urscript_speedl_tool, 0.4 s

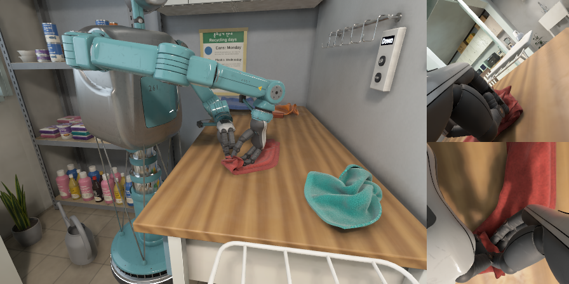R 68 290 625, -75 59 -31, 54 81 22, 13, tips 14 35 123, 21 63 125, 4 62 125. L 44 295 645, 11 84 -53, -16 54 83, 0, tips 21 -45 80, 18 -42 122, 6 -43 75. Base. Camera 1163, -1 36 93, 100 2 0

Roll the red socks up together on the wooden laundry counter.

speedl(in_tool([0.000, 0.000, 0.000, 0.00, 0.00, 0.00]), a=5) # right
rq_move(226) # right
set_thumb([0.000, 0.025, -0.006]) # right
set_index([0.000, -0.008, -0.002]) # right
set_middle([-0.001, -0.006, -0.002]) # right
speedl(in_tool([-0.001, 0.000, 0.001, -0.01, 0.00, -0.02]), a=5) # left
rq_move(255) # left
set_thumb([0.000, 0.000, 0.000]) # left
set_index([0.000, -0.005, 0.001]) # left
set_middle([-0.001, -0.002, -0.002]) # left
set_base([0.000, 0.000, 0.000])
